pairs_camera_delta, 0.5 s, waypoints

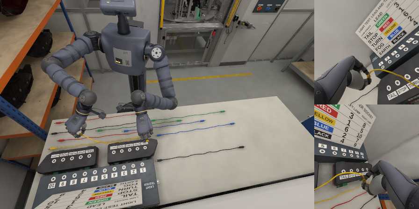R -400 154 734, -22 57 79, -52 62 -59, 2, tips 15 35 124, 16 58 126, 7 45 64, -10 43 56, -22 41 51. L -68 180 740, 12 76 64, -17 -62 77, 1, tips 14 -36 124, 16 -59 126, 7 -45 63, -11 -43 56, -22 -42 51. Base. Camera 908, 6 -60 -79

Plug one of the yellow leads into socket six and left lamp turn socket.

R: position x=+2 y=-2 z=+0 rotation rx=-0.2 ry=+0.0 rz=+0.0 grip=-1 thumb thumb_x=+1 thumb_y=+8 thumb_z=-2 index index_x=+1 index_y=-8 index_z=-2 middle middle_x=+0 middle_y=+0 middle_z=-1 ring ring_x=+0 ring_y=+0 ring_z=+0 little little_x=+0 little_y=+0 little_z=+0 | L: position x=+2 y=-2 z=+0 rotation rx=-0.2 ry=-0.1 rz=+0.0 grip=-1 thumb thumb_x=+1 thumb_y=-8 thumb_z=-2 index index_x=+1 index_y=+8 index_z=-2 middle middle_x=+0 middle_y=+0 middle_z=-1 ring ring_x=+0 ring_y=+0 ring_z=+0 little little_x=+1 little_y=+1 little_z=+0 | base forward=+21 left=+0 turn_left=-0.7
